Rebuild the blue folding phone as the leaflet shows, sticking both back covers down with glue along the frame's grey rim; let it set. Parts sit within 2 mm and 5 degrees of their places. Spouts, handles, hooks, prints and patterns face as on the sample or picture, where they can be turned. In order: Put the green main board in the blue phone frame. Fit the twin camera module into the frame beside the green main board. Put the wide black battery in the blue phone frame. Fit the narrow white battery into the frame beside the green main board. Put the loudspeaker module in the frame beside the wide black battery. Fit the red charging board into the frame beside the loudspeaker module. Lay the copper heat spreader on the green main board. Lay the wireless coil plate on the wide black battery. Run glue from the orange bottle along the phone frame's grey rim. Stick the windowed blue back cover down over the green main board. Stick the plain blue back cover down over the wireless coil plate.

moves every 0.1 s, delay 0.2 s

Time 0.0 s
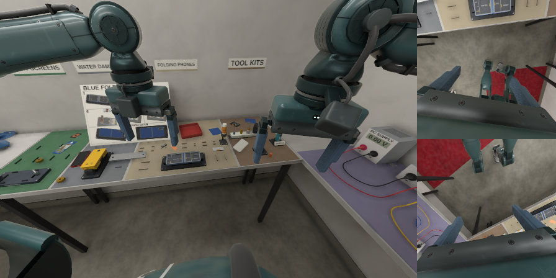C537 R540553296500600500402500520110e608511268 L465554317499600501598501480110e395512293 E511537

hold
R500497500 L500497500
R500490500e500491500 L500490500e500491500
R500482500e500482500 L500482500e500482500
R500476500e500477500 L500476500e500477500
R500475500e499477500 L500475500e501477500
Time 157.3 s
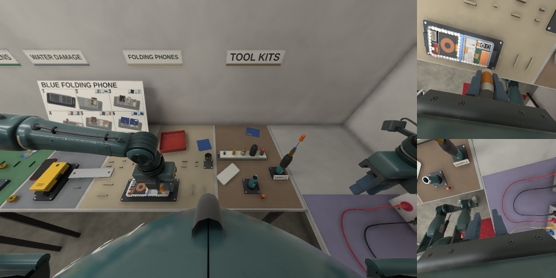C546 R595585283500600500600500499026e633537219 L462618301499600501600501500023e391539291 E500546

L500500511
L500500515
L500500518
L500501519
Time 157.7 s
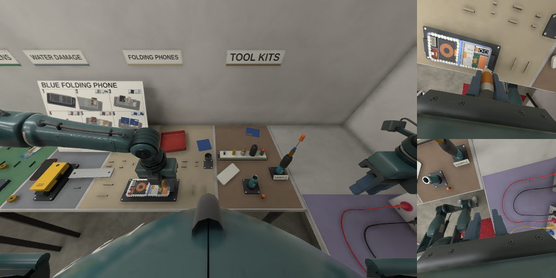C546 R595585283500600500600500499026e633537219 L462618305499600501600501500023e392539292 E500546

L500500518
L500500516
L499500513
L499500509
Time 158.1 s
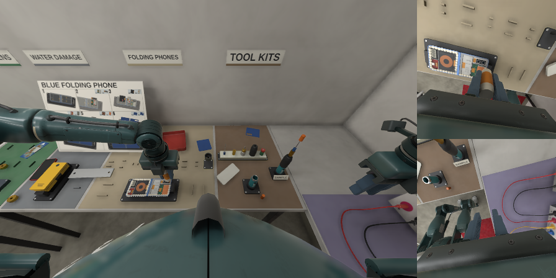C546 R595585283500600500600500499026e633537219 L462619313499600501600501500023e394539293 E500546

L498500506
L496500505
L495500503
L493499501
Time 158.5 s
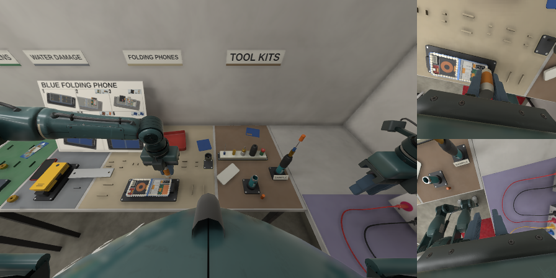C546 R595585283500600500600500499026e633537219 L462619317499600501600501500023e394539294 E500546

L489499500
L485500499
L484500500
L484500501e490497490
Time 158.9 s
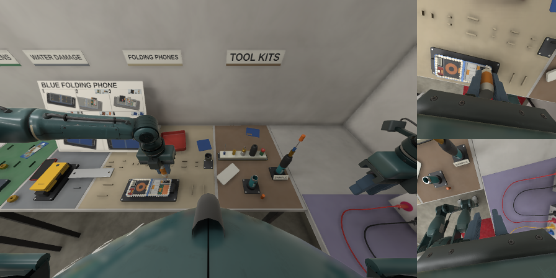C546 R595585283500600500600500499026e633537219 L458618318499600501600501500023e392539292 E500546

L484500500e490497490
L484500500e490496490
L483499500e490499489
L483500500e489500488
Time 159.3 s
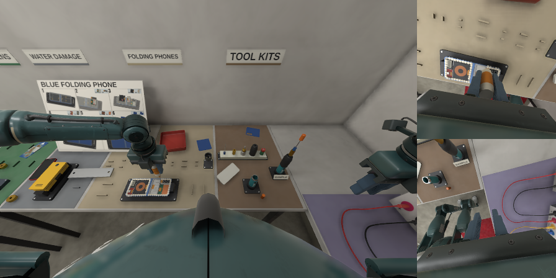C546 R595585283500600500600500499026e633537219 L451618318499600501600501500023e387538287 E500546

L487501499e491500490
L492500499
L496500497
L499499494
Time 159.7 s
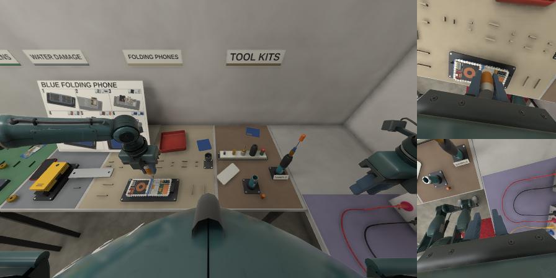C546 R595585283500600500600500499026e633537219 L445618318499600501600501500023e383537283 E500546

L500500490
L500500487
L500500485
L500500485
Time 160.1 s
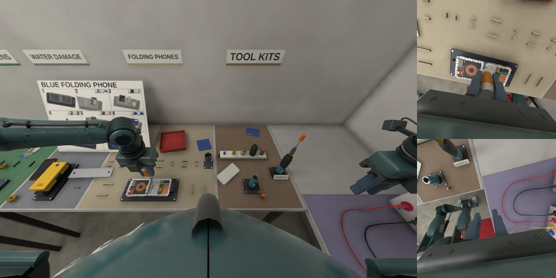C546 R595585283500600500600500499026e633537219 L444618314499600501600501500023e382537281 E500546

L500500485
L501500485
L501500485
L500500486
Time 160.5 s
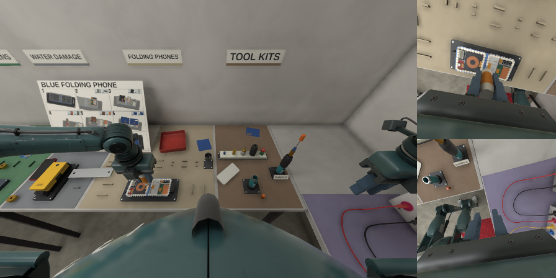C546 R595585283500600500600500499026e633537219 L444618308499600501600501500023e379538278 E500546

L500500489
L500500492
L500496496
L500492498
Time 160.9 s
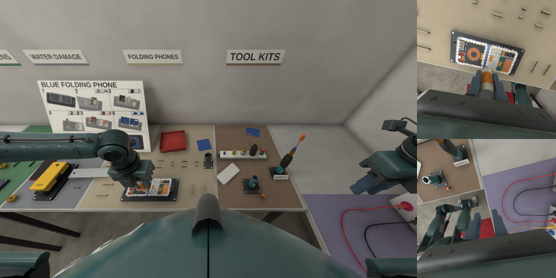C546 R595585283500600500600500499026e633537219 L444618303499600501600501500023e378538276 E500546

L500488500e499493498
L500486500e499492498
L500490500e500495499
Le500497500
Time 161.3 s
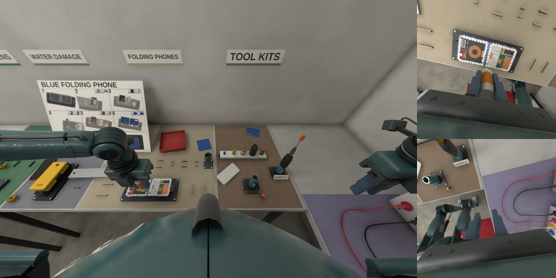C546 R595585283500600500600500499026e633537219 L444614302499600501600501500023e377537275 E500546

hold
hold
L503489500
L508478498
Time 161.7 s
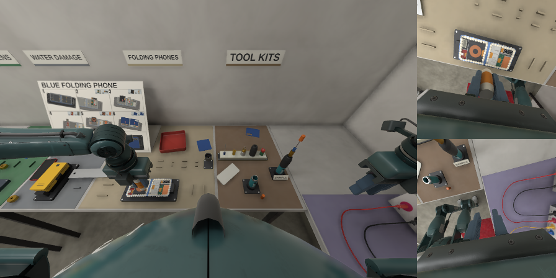C546 R595585283500600500600500499026e633537219 L444613302499600501600501500023e377536275 E500546

L522472494
L535471490
L541472489
L539476490500500499500e528483528
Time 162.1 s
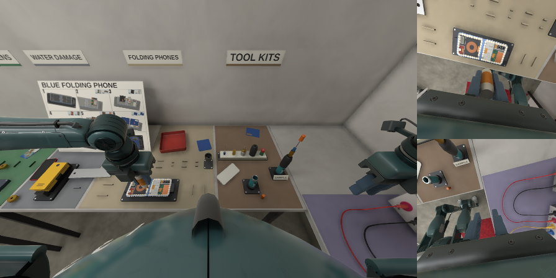C546 R595585283500600500600500499026e634537219 L451604300499600501600501500023e379533277 E500546

L531482492499500498500
L522487494
L512493497
hold
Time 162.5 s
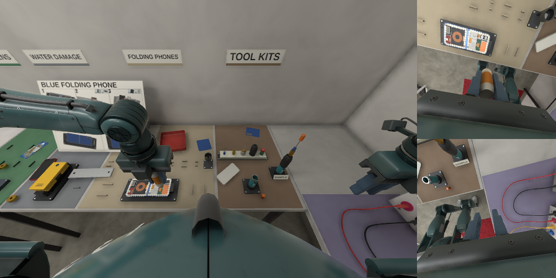C546 R595585283500600500600500499026e633537219 L465594296500600500600500500023e390526289 E500546

hold
hold
hold
B501500500
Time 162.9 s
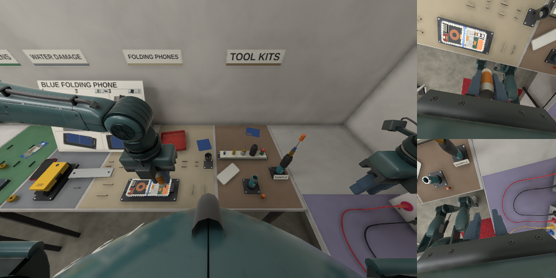C546 R595585283500600500600500499026e633537219 L467593295501600500600499500023e392525291 E500546

B509499500
B523496500
L500500502 B538493500
B549491500
B553491500
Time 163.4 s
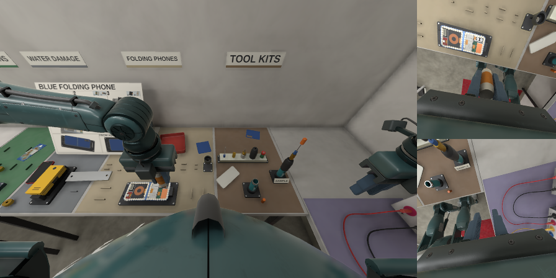C546 R595585283500600500600500499026e633537218 L467593296501600501600499500023e392525289 E500546

B551492500
B542493499
B529495499
B513498500
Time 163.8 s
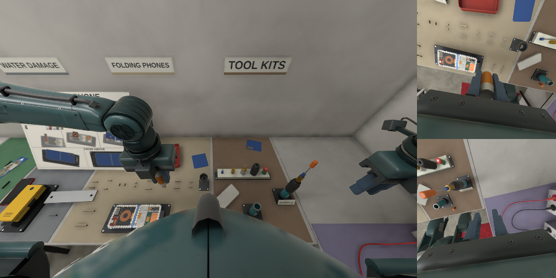C546 R595585283500600500600500499026e633537217 L467593295501600500600499500023e392525288 E500546

hold
hold
hold
hold
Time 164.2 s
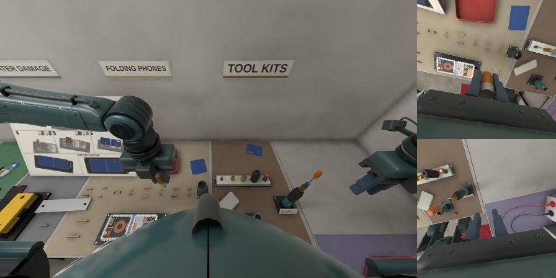C546 R595585283500600500600500499026e634537220 L467593295501600500600499500023e393525291 E500546

hold
hold
L510506504
L522512510
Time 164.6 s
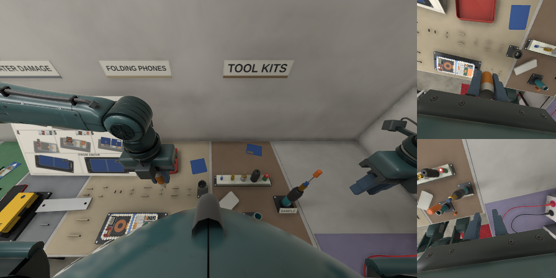C546 R595585283500600500600500499026e633537219 L467593295501600500600499500023e392525290 E500546

L534519515
L542522518500500501500
L546518519
L545512519
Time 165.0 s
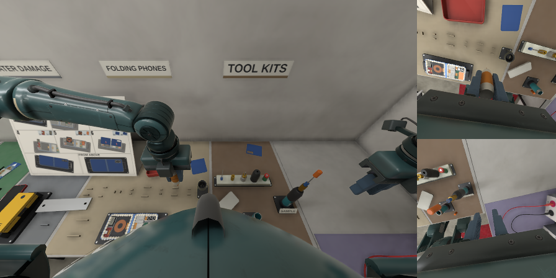C546 R595585283500600500600500499026e633537219 L478599300500600500600500500023e401527297 E500546

L532511514e531505512
L518512508
L507508504
hold
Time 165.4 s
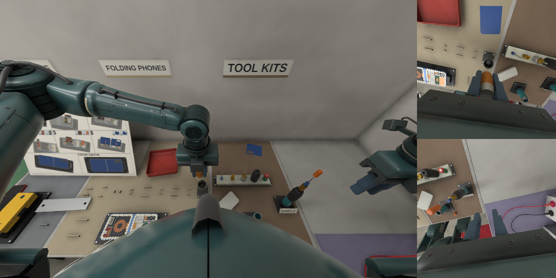C546 R595584283500600500600500499026e633537219 L494605306499600500600501500023e420531307 E500546

hold
hold
hold
L499507499
L499514499
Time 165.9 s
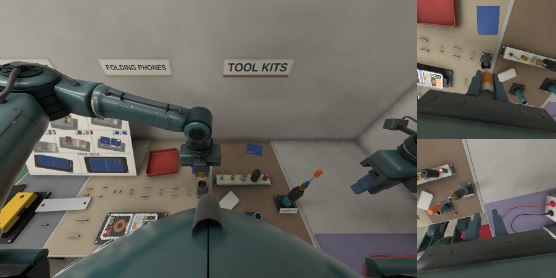C546 R595584283500600500600500499026e633537219 L495606307500600500600500500023e422532307 E500546

L499519499
L500519500
L500518500
L500516500
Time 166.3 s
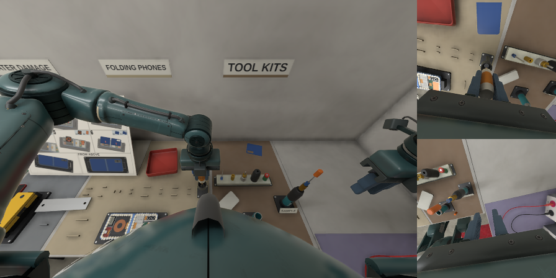C546 R595584283500600500600500499026e633537219 L495612306500600500600500500023e422535308 E500546

L500514500
L500512500
L500507500
hold
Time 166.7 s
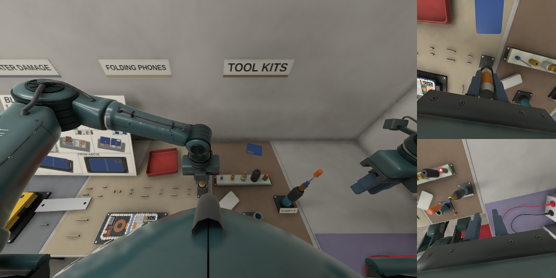C546 R595584283500600500600500499026e633537219 L495619307500600500600500500023e423539308 E500546

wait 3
L500500500
L500501500
L500502500
L500503500
L500503500
